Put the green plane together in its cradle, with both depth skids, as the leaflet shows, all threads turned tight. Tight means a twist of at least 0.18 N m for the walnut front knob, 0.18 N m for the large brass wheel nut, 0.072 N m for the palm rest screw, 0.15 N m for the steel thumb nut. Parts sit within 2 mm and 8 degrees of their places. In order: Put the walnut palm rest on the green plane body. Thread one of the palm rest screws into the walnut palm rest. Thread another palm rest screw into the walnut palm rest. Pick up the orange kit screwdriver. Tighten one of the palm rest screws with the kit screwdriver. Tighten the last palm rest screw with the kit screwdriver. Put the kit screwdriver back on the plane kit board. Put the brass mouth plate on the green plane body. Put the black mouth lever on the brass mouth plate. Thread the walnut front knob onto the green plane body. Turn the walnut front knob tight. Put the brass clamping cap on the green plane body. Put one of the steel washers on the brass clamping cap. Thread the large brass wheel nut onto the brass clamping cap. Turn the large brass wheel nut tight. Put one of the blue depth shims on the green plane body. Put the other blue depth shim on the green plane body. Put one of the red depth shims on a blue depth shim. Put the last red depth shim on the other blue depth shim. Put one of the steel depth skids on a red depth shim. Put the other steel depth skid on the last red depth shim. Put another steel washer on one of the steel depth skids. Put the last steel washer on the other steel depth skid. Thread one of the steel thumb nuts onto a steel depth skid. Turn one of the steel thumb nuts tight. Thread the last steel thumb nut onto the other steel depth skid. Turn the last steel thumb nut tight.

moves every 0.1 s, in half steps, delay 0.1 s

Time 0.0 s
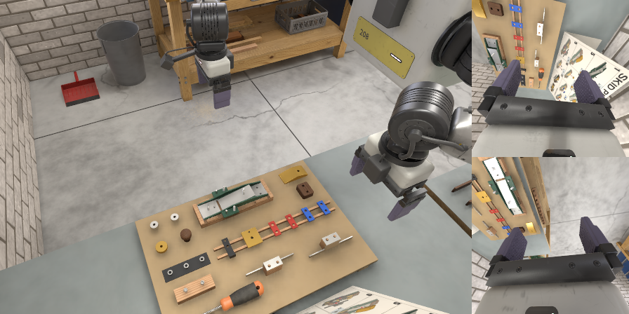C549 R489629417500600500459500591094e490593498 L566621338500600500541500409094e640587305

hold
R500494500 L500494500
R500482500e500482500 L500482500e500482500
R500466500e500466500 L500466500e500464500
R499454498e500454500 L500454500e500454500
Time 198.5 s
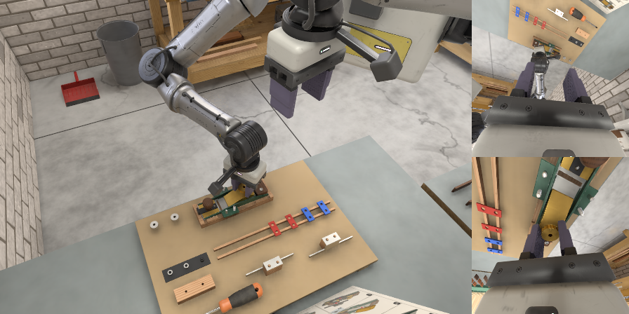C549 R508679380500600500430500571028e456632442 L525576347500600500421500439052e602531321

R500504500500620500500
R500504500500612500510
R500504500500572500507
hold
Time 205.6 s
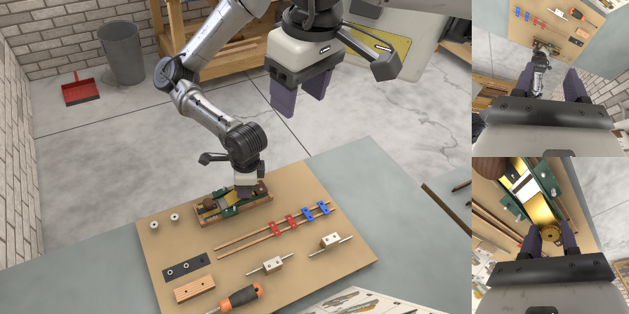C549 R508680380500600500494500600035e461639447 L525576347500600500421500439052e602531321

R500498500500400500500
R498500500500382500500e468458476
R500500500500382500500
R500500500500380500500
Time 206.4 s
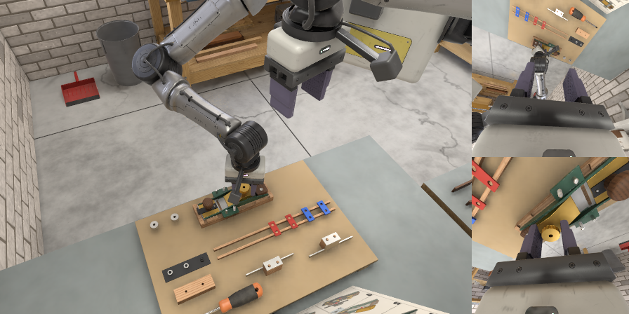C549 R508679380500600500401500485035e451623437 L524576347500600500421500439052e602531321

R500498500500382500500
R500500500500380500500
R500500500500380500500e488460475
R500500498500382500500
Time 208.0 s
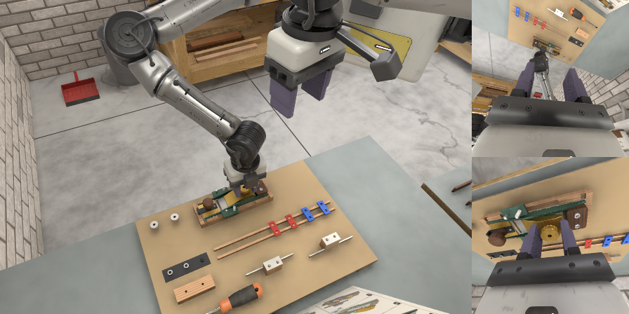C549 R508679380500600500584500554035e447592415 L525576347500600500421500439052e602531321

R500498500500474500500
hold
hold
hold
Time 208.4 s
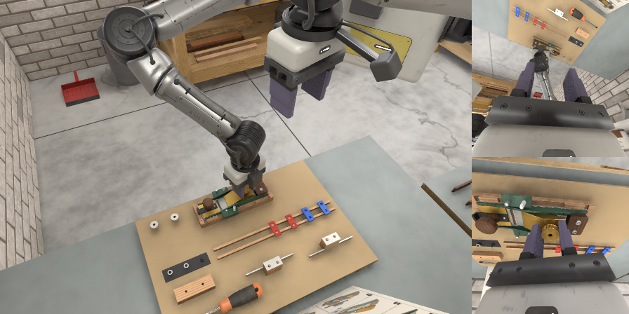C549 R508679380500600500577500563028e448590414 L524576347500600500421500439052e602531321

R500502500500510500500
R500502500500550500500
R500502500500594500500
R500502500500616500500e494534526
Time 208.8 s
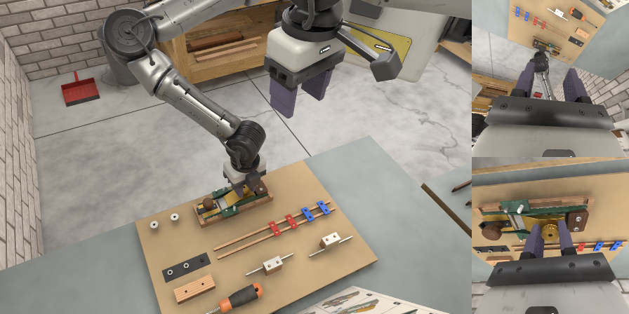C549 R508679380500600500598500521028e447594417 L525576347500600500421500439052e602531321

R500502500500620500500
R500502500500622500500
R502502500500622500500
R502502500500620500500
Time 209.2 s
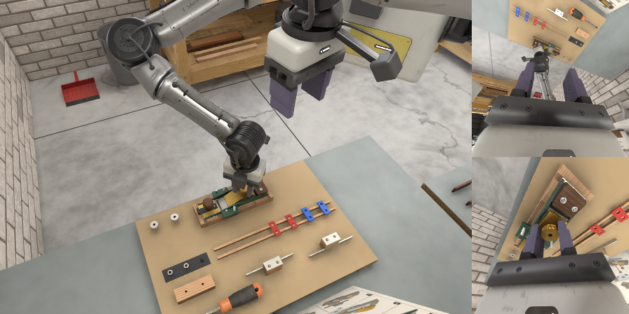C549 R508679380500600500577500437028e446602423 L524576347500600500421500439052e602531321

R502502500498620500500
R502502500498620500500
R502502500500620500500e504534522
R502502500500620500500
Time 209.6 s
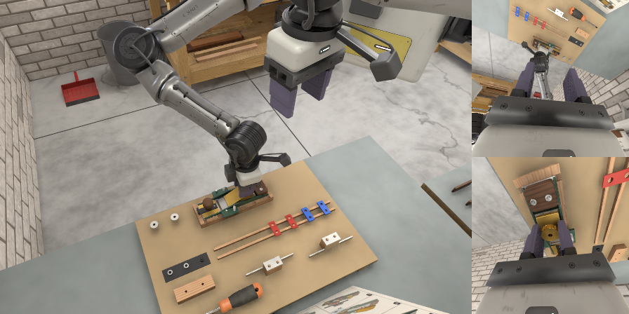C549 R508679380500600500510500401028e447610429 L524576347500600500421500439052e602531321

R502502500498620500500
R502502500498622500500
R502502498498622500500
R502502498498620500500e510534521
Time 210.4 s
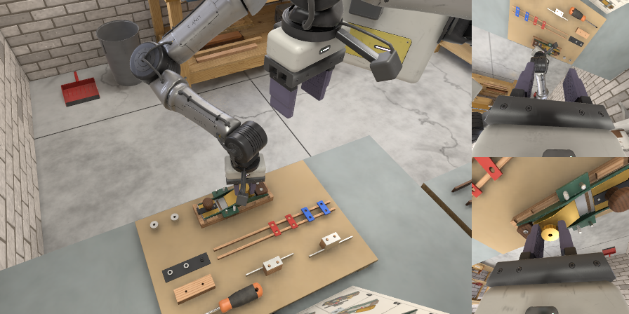C549 R508679380500600500401500512028e452626439 L524576347500600500421500439052e602531321

R500502498500620500500
R500502498500620500500
R500502498500620500500
R500502498500620500500
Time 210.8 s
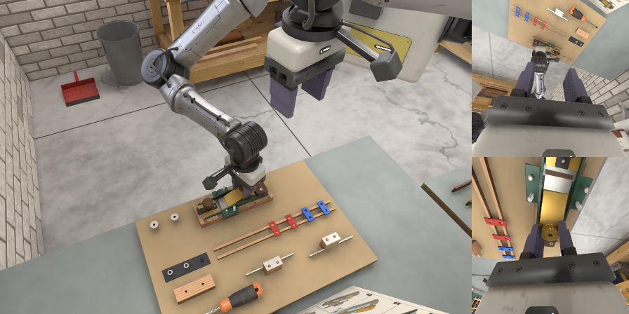C549 R508679380500600501457500590028e457634444 L525576347500600500421500439052e602531321

R500502498500612500510e529536520
R500502500500570500507
R500502500500526502500
hold
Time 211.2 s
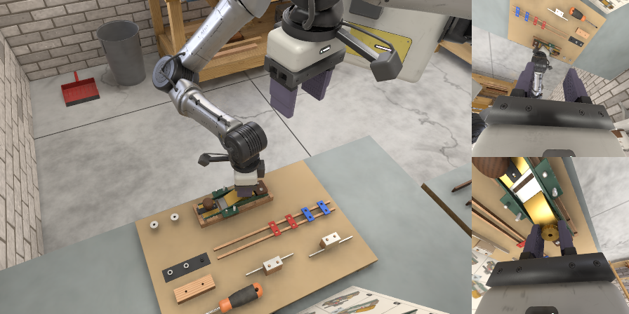C549 R508680380500600500499500600037e461639446 L525576347500600500421500439052e602531321

R500500500500500500500
hold
hold
hold
R500500500500450500500
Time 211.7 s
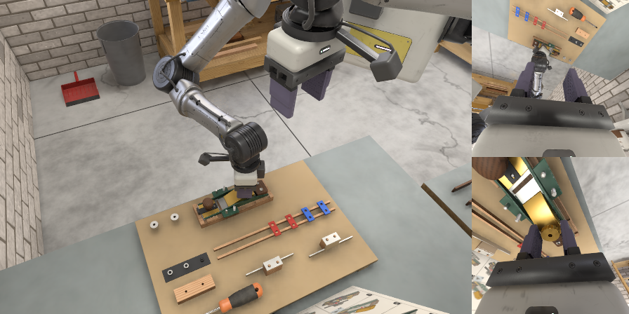C549 R508680380500600500499500600035e461639446 L525576347500600500421500439052e602531321

R500500500500400500500
R498500500500382500500e468458476
R500500500500382500500
R500498500500382500500
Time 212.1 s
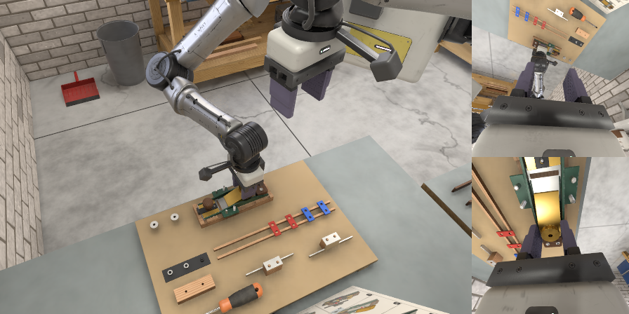C549 R508680380499600500426500568035e455631442 L524576347500600500421500439052e602531321

R500500500502382500500
R500500500502382500500
R500500498500382498500e480460476
R500500500500380498500
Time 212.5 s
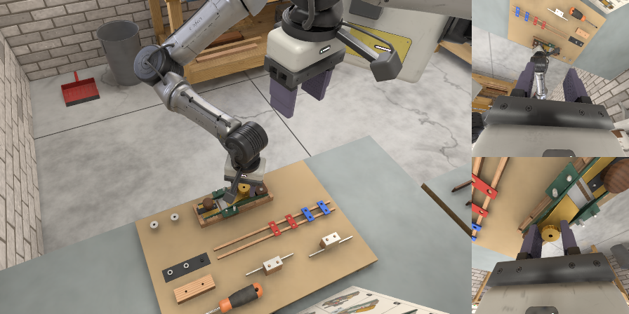C549 R508680380500600500401500485035e451623437 L525576347500600500421500439052e602531321

R500498500500380500500
R500498500500380500500
R500500500500382500500
R500500500500382500500e490460473
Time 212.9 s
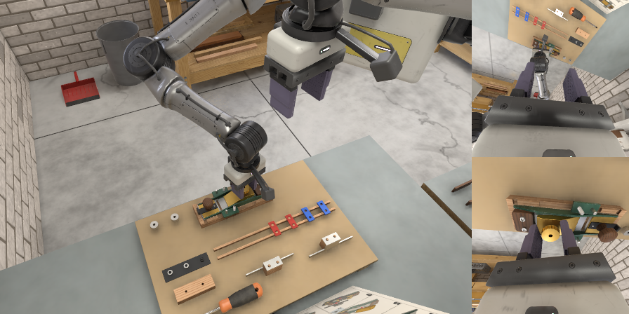C549 R508680380500600500450500414035e448616433 L525576347500600500421500439052e602531321

R500500500500380500500
R500500498500380500500
R500500500500380500500
R500500500500382500500
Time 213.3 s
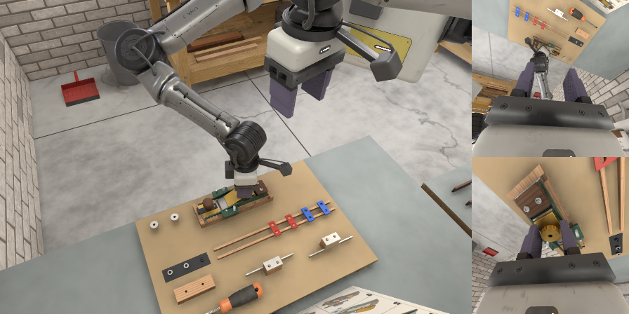C549 R508680380500600500537499407035e446608427 L525576347500600500421500439052e602531321

R500500500500382500500
R500500500500382502500e500458468
R500498500500380502500
R500498500500380500500
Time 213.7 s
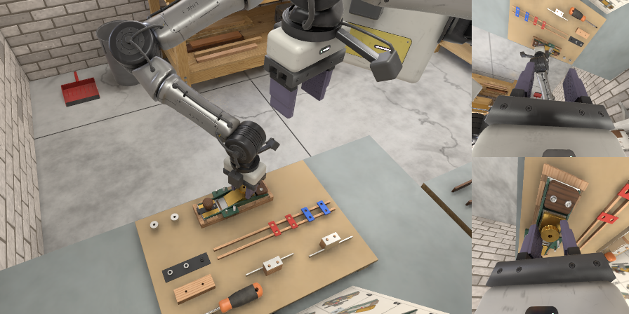C549 R508680380500600499591500460035e446599421 L525576347500600500421500439052e602531321

R500500500502382500500
R500500500502380500500
R500500498500388500481
R500500500500432500500
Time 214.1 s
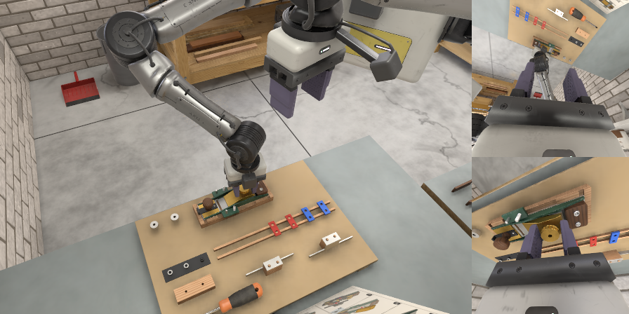C549 R508680380500600500584500554035e448591414 L525576347500600500421500439052e602531321

R500500502500476500500
hold
R500500500500508500500
R500500500500550500500
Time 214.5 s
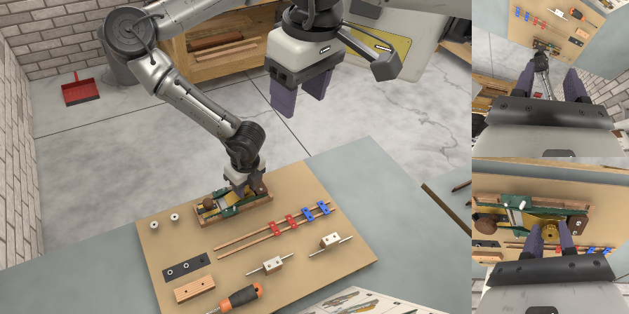C549 R508680380500600500579500561029e448590414 L525576347500600500421500439052e602531321

R500500500500596500500
R500500500500616500500
R500500500500618500500
R502500500500620500500
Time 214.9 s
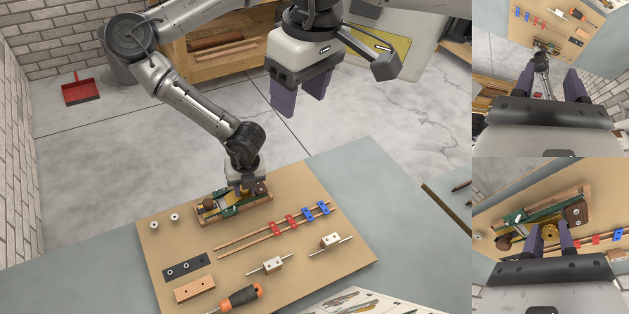C549 R508680380500600500599500487029e446598420 L525576347500600500421500439052e602531321

R502500500500620500500
R502500500498618500500e500532524
R502500500498618500500
R502500500500620500500
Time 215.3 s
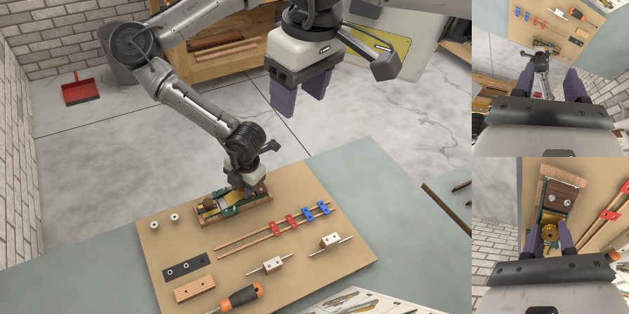C549 R508680380499600500552500415029e446606426 L524576347500600500421500439052e602531321

R502500500500620498500
R502500500498618500500
R502500500498618500500
R502500500498620500500e508532521
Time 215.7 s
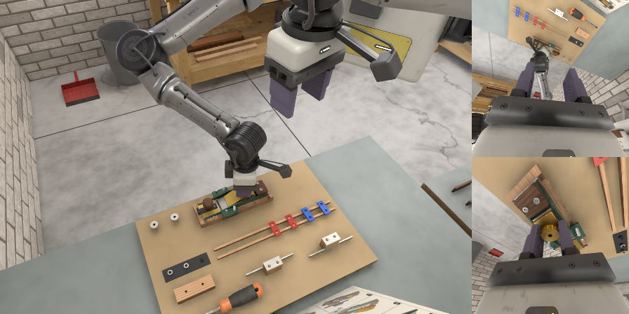C549 R508680380499600500466500406029e448614431 L525576347500600500421500439052e602531321

R502500498498620500500
R502500498498618500500
R502500498498620500500
R502500498498620500500
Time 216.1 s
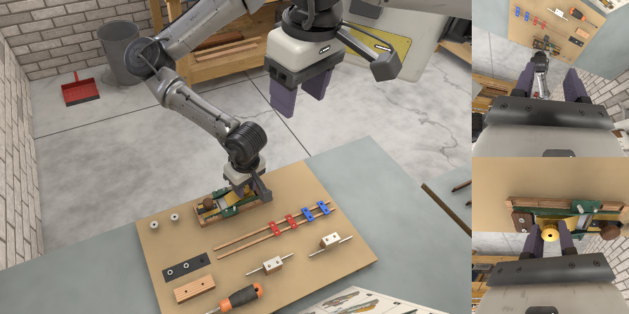C549 R508680380500600501409500458029e450622436 L525576347500600500421500439052e602531321

R502500498498618500500e517534519
R502500498498618500500
R500500498500620500500
R500500498500620500500
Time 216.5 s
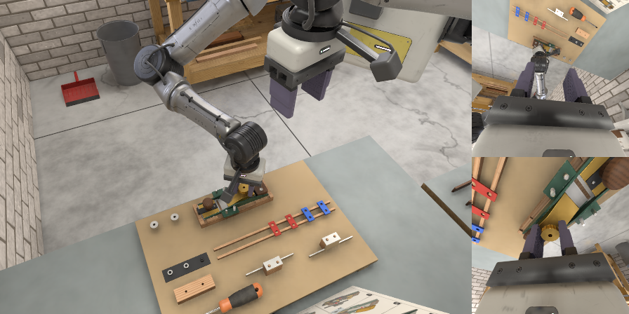C549 R508680380500600500416500554029e454630441 L525576347500600500421500439052e602531321

R500500498500618500500e525534520
R500500498500618502500
R500500500500612502510
R500500500500570500506
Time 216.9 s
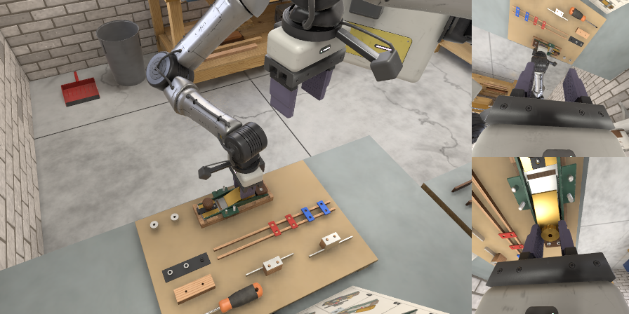C549 R508680380500600500488500599029e461638446 L525576347500600500421500439052e602531321

hold
hold
R500500500500500500500
hold
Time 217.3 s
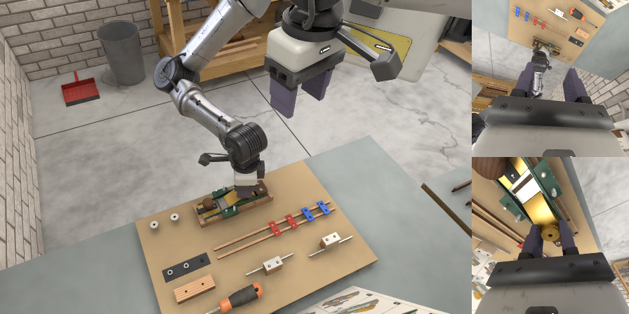C549 R508680380500600500499500600035e462639447 L525576347500600500421500439052e602531321

hold
hold
R500500500500452500500
R500500500500406500500e469464480
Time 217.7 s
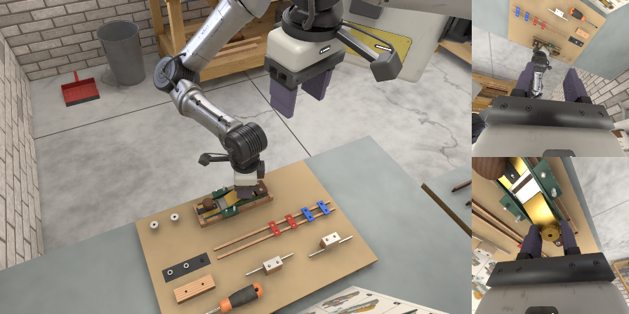C549 R509680380500600500485500599035e461638446 L525576347500600500421500439052e602531321

R498498500500390500500
R498498500500388500500
R502500500500388500500
R502500500500388500500
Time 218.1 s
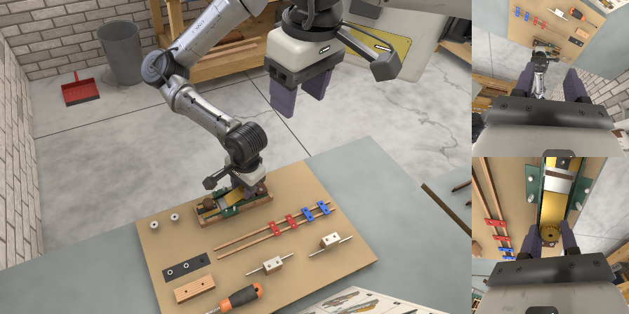C549 R509680380500600500411500546035e455630441 L525576347500600500421500439052e602531321

R500500500500388500500e478462476
R498500500502388500500
R500498500502388500500
R502498500500388500500
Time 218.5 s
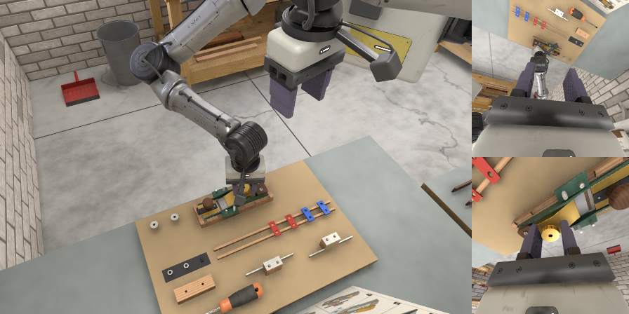C549 R508680380500600500407500464035e450622436 L525576347500600500421500439052e602531321

R500500500500388500500
R498500500500388500500e488462477
R500500498500388500500
R500498498502388500500
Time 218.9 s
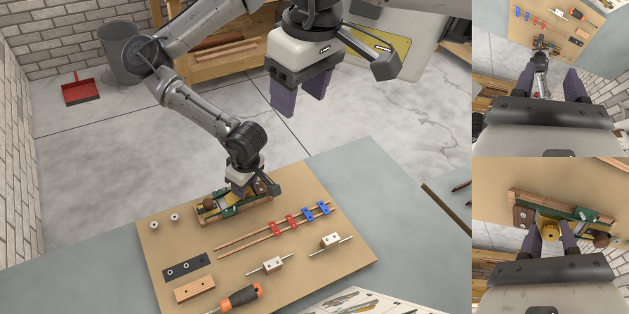C549 R508680380500600500465499406035e448615432 L524576347500600500421500439052e602531321

R500500500502388500500
R500500500500388500500
R500500500500388500500
R500498500500388500500e496460474
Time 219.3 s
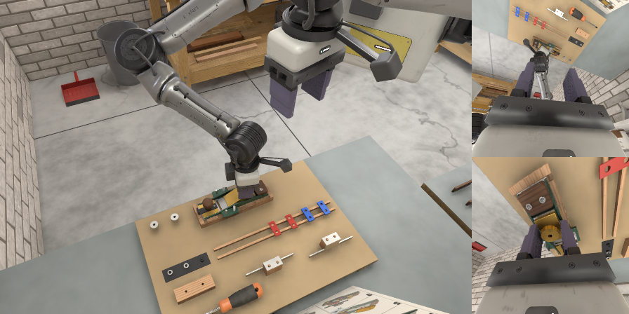C549 R508680380500600500537500407035e447608427 L525576347500600500421500439052e602531321

R500498500500390500500
R500500500500388500500
R502500502502388500500
R500500500502388500500
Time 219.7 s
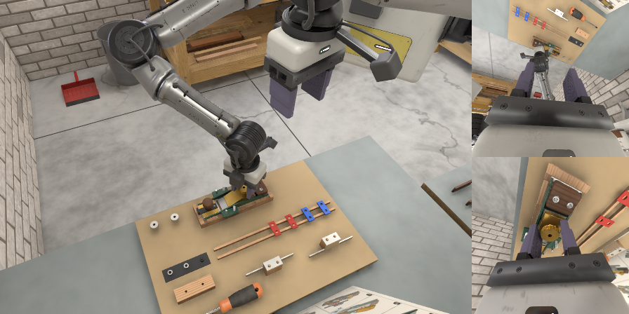C549 R508680380500600500594500465035e446600421 L525576347500600500421500439052e602531321

R500500500500388500500
R500500500500388500500
R500498500500388500500
R500498498500394500481
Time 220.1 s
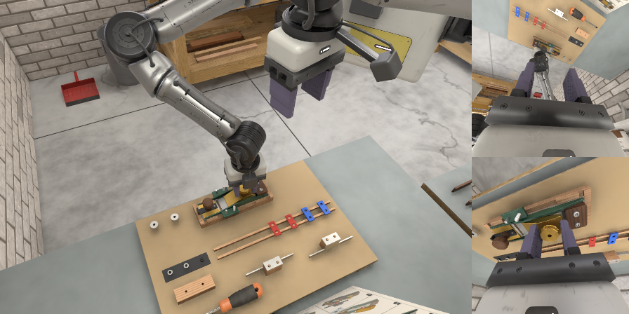C549 R508680380500600500588500547035e447592415 L525576347500600500421500439052e602531321

R500500500500436500500
R500500500500478500500
hold
R500500500
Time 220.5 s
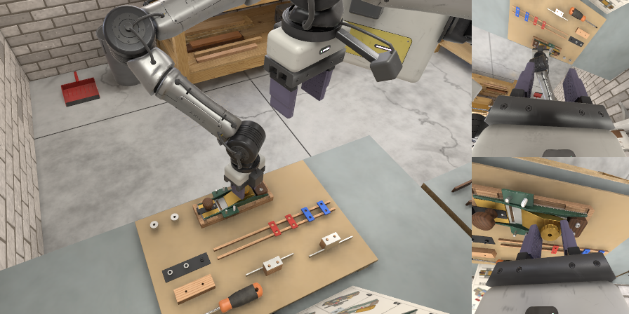C549 R508679380500600500571500571029e448589413 L525576347500600500421500439052e602531321

hold
R500500500500508500500
R500500500500550500500
R500502500500594500500e492528521
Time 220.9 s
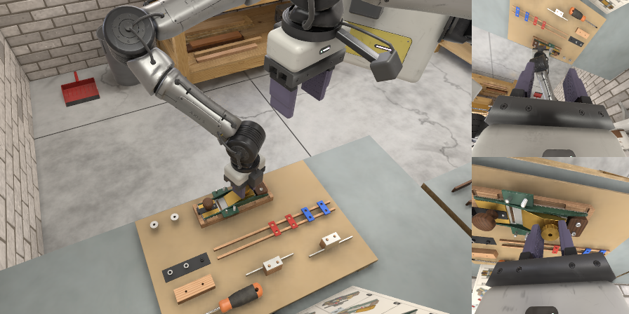C549 R508679380500600500586500551028e448591414 L525576347500600500421500439052e602531321

R500502500500616500500
R500504500500620498500
R502504500500620498500
R502506500500620500500
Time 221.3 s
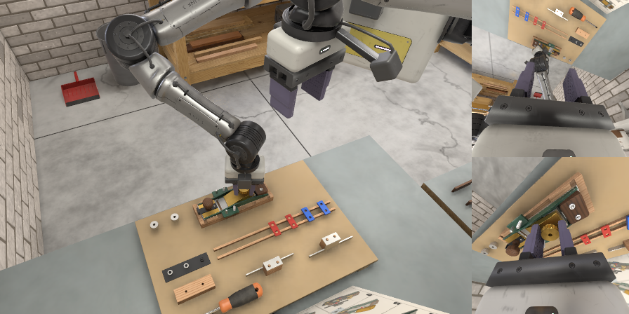C549 R508680380500600500597500475028e446599421 L524576347500600500421500439052e602531321

R502506500500620500500
R502506500500618500500
R502506500500618500500e504538524
R502506500498620500500
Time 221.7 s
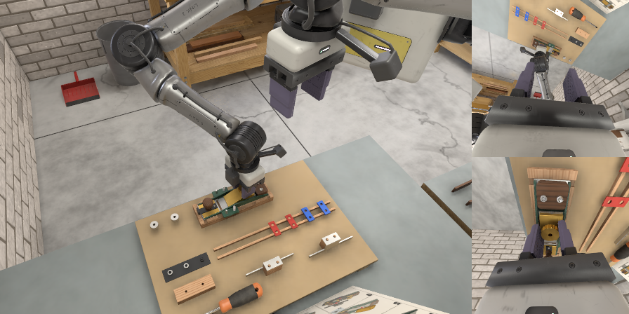C549 R508680380500600500542500409028e446607427 L524576347500600500421500439052e602531321

R502506500498620500500
R502506500500620500500
R502506500500620498500e510536521
R502506500500620498500
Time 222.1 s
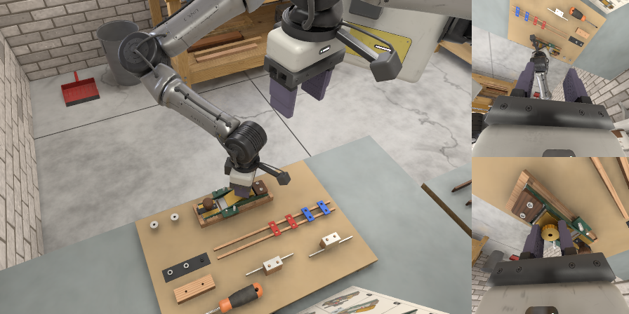C549 R508680380500600500445500417028e448615432 L524576347500600500421500439052e602531321

R502506498500618500500
R502506498500618500500
R502506498500620500500
R502506500500620500500e516536521
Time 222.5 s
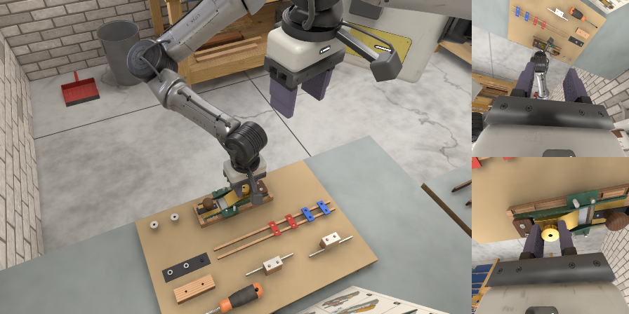C549 R508680380500600500400500491028e451623437 L524576347500600500421500439052e602531321

R502504500500620500500
R502504500498620500500
R502504500498620500500
R502504500500620500500e524538522
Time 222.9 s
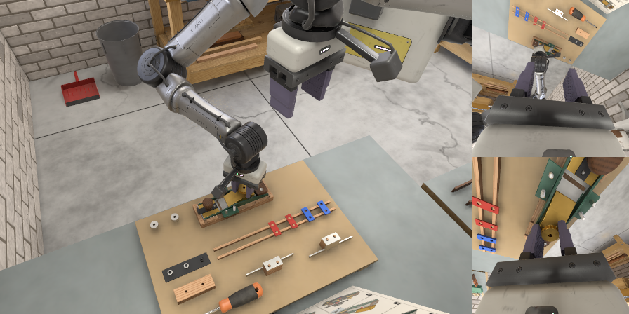C549 R508680380500600500422500563028e455631442 L524576347500600500421500439052e602531321

R502504500500622500500
R500504500500624500500
R502504500500624500500e534542525
R502504500500614500500
